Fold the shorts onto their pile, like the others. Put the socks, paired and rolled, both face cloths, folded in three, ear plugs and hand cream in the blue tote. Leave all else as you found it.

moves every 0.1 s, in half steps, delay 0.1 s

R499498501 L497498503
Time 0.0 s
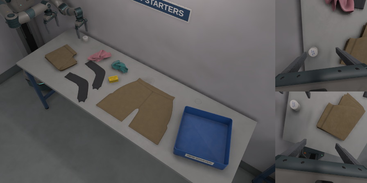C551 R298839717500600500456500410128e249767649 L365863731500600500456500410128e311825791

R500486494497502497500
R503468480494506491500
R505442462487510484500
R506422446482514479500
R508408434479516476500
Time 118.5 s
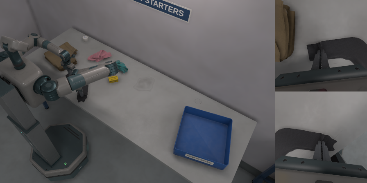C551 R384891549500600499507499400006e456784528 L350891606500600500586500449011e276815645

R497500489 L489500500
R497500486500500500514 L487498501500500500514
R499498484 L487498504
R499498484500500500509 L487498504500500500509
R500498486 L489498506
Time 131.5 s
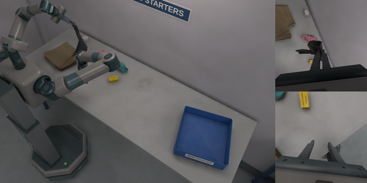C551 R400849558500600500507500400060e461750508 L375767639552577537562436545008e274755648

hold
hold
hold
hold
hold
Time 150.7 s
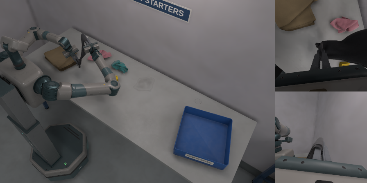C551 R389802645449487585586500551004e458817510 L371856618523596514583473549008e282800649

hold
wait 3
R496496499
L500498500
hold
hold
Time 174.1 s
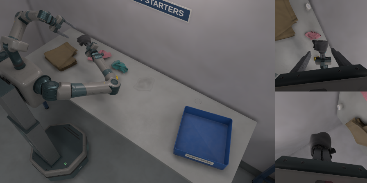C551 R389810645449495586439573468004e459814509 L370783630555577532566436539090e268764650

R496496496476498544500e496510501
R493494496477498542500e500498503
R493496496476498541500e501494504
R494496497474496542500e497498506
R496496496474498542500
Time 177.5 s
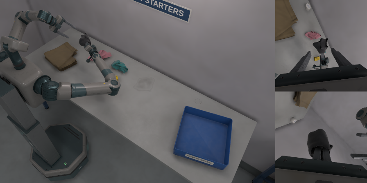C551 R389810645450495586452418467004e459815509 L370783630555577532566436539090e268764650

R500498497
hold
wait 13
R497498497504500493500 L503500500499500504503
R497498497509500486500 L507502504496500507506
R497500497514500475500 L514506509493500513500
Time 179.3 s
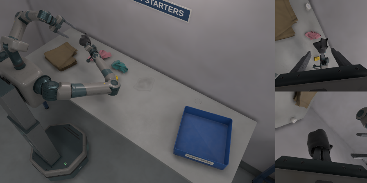C551 R389810645450495586452419467004e459815509 L370783630555577532567437539093e268764650

R499500499517500466500 L518508513491500514503
R500502497520500461500 L521510516491500517500
R500500497523500458500 L521510516490500518504
R500500497524502459500 L521510516490500518500
R499500499524502459500 L523508514489500520503
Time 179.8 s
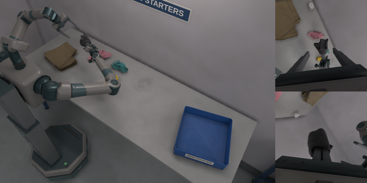C551 R389811645448496586435436458004e459814509 L374785633546584527573446543103e275763650

R497502497524502459500 L523510514490500518500
R497500497523500458500 L520510514490500518504
R497500497523500458500 L520508514490500518500e542486492
R499500499523500458500 L520508514490498518503e538480490
R499502499523502458500 L521508516490498518500e541472488
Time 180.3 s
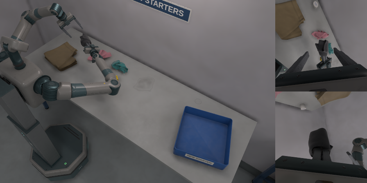C551 R389811645448497585421465450004e459814509 L379787636534592520579460546110e283761648

R499502499523502458500 L521508516490498518504e540472486
R497500497523502458500 L521508516490500518500e544474485
R497502497523500458500 L520506514490500518503e545474483
R497500497523500458500 L520506514489500517500e545476483
R500500497523500458500 L520506514490500518503e548476481
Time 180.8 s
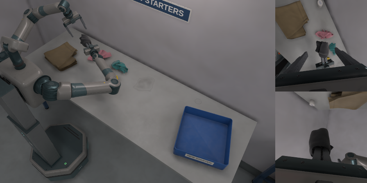C551 R389812645448498585415498448004e460813510 L383789640521597513583475549120e291755646

R497500497524502459500 L520508514490500518500e552476479
R497502497524502459500 L520508514490500518504e555476476
R497500497524502459500 L520506517490500518500e557480475
R497500497522502459500 L518506516490500518500e560482472
R497500497517500466500 L515504513491500514500e553484476
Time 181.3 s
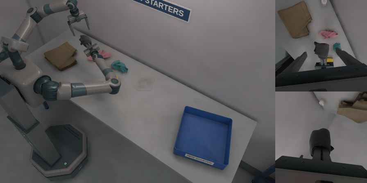C551 R389813645448499586418531451004e460812510 L388791643508600505586491551127e301750641

R496500499513500473500 L511502509494500511500e541486479
R496498499509500483500 Le526490486
R494496497
hold
hold
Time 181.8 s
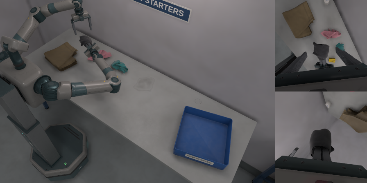C551 R389814645449500586425549455004e461809510 L390792645500600500586500551127e308747638

hold
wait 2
L497498500
R492496497
hold
L497498500
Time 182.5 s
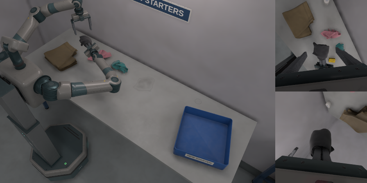C551 R389813645449500586425549455004e461808510 L390792645500600501586499551127e308747638

hold
hold
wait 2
L497516497
L494534497
L494560497
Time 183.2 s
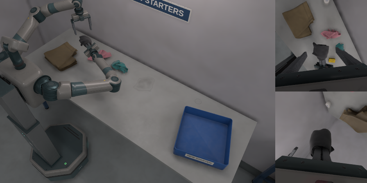C551 R389813644449500586425549455004e461807510 L390792646500600501586499551127e308747638

R496498499 L494574497499498501497
L494584497
L494588497
L492588497e490548515
L492586497e491546514
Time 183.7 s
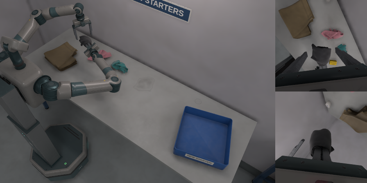C551 R389814645449500586425549455004e461808510 L390807645500600500586500551124e306756641

L493572496e493536510
L494554497499500499497e499530507
L497532497499500499497e501522504
hold
hold
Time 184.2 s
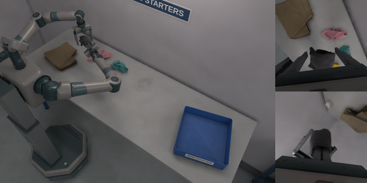C551 R389814645449500586425549455004e461808510 L389821645500600500586500551121e304762643

hold
hold
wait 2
L497498497500500500497
hold
L497498497500500500497
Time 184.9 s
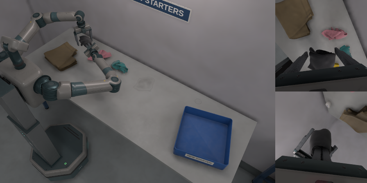C551 R389814645449500586425549455004e461808510 L389821645500600499586500551118e304763644

hold
L499498499500500500497
hold
L499498499500500500497
hold
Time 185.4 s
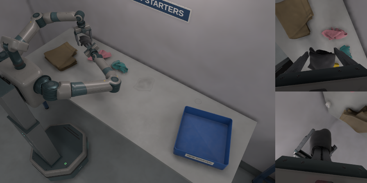C551 R389814645449500586425549455004e461808510 L389821645500600499586500551109e304763644

L496498499500500500497
hold
L499498499501500499497
L499498499
L499498499500500500497
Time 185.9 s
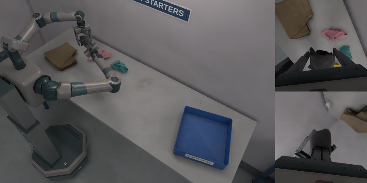C551 R389814645449500586425549455004e461808510 L389821645500600499586500551103e304763644

hold
L497498497500500500497
hold
L499498499500500500497
L499498499
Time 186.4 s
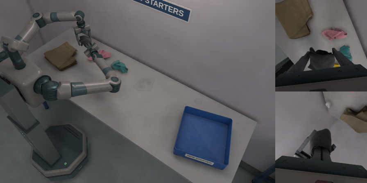C551 R389814645449500586425549455004e461808510 L389821645500600500586500551094e304763644

L499498499500500500497
hold
L497498497500500500497
hold
L497498497500500500497
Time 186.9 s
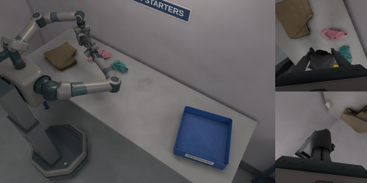C551 R389814645449500586425549455004e461808510 L389821645500600499586500551088e304763644

hold
L499498499501500499497
hold
L497498500500500500497
hold
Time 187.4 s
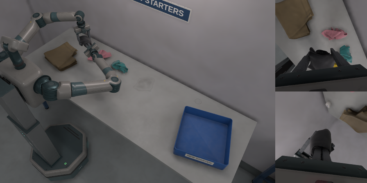C551 R389814645449500586425549455004e461808510 L389821645500600500586500551079e304763644

L499498499500500500497
hold
L497498497500500500497
L497498497
L497498497500500500497
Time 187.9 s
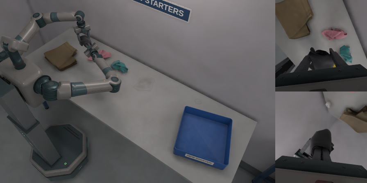C551 R389814645449500586425549455004e461808510 L389821645500600500586500551073e304763644

hold
L499498499500500500497
hold
L499498499500500500497
hold
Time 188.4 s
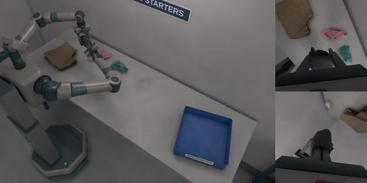C551 R389814645449500586425549455004e461808510 L389821645500600499586500551065e304763644

L497498497500500500497
hold
L497498497500500500497
hold
L497498500500500500497
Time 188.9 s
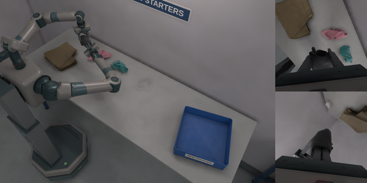C551 R389814645449500586425549455004e461808510 L389821645500600499586501551059e304763644

hold
L496498499500500500497
L497498497
L497498497501500499497
hold
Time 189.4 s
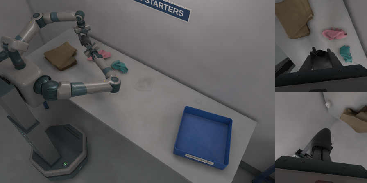C551 R389814644449500586425549455004e461808510 L389821645500600499586501552052e304763644

hold
hold
R496496499500500500510
R496496499500500500509
hold
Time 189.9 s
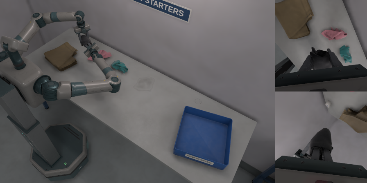C551 R389814644448500586425549455010e461808510 L389821645500600500586500552055e304763644

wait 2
L497500497499500501508
hold
L497500497499502501508
hold
L497498497
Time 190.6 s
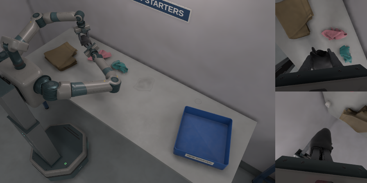C551 R389814645448500586425549455010e461808510 L389821645500600500586500552056e304763644

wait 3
R496496496
R499496493
R500496489
R503496486
R504496484
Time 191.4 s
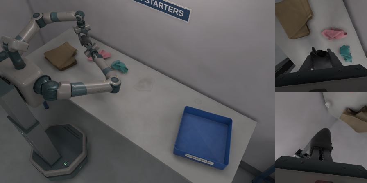C551 R389814644448500586425549455011e461808510 L389821645500600499586500551056e304763644

R504496484
R503496483
R502496484 L496498499500498500508
R500498486
R500498489 L499498499501500499497
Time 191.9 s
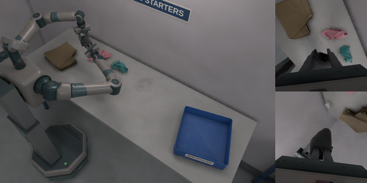C551 R391813641449500586425549455013e462810506 L389821645500600499586501551052e304763644

L499498499
L499498499500500500497
L499498499500500500500
L499498499500500500497
R494496497
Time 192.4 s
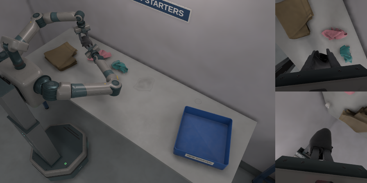C551 R392814640449500586425549455013e462811505 L389821645500600499586500551044e304763644

L497498497500500500497
hold
L497498497500500500497
hold
L497498500500500500497
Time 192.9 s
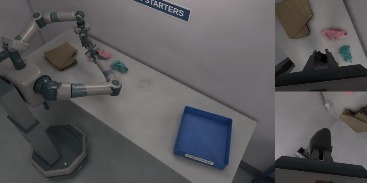C551 R392814640449500586425549455013e462811505 L389821645500600499586500551038e304763644

hold
L499498499500500500497
hold
L499498499500500500497
hold
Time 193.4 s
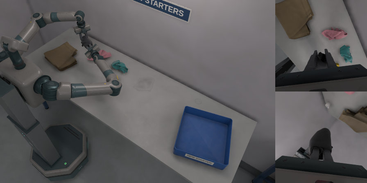C551 R392814640449500586425549455013e462811505 L389821645500600499586500551029e304763644

L499498499500500500497
L497498497
L497498497501500499497
hold
L499498499500500500497
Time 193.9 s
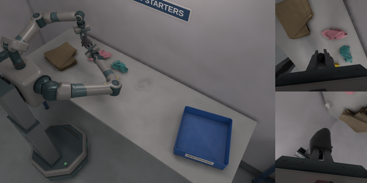C551 R392814640449500586425549455013e462811505 L389822645500600500586500551024e304763644

L499498499500500500540
L499498499500500500540
L499498499500500500540
L496498499500500500517
hold
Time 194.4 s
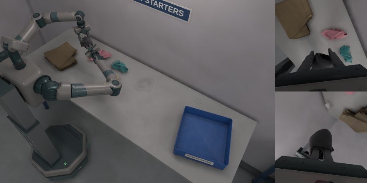C551 R392814640448500586425549455013e462811505 L389821645500600500586500551070e304763644

hold
hold
L499498499
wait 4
R494496500500500500497
R493496501
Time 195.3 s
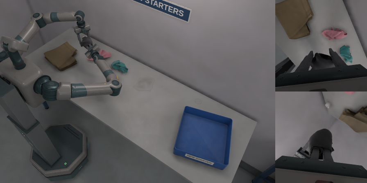C551 R392814640448500586425549455012e462811505 L389821645500600500586500551070e304763644

R490496504
R491498506
R490496507
R491496506
R491496506
